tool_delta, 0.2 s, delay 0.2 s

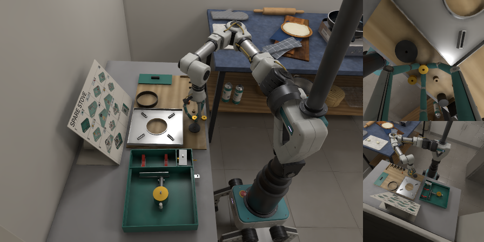R 102 940 860, 0 100 0, -27 0 96, 24, tips 0 -19 200, 16 9 200, -16 9 200. Base. Camera 963, 3 75 66, 100 -4 0

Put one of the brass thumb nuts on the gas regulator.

R500500500500500500483t500511496i485492493m516491493 B500500500
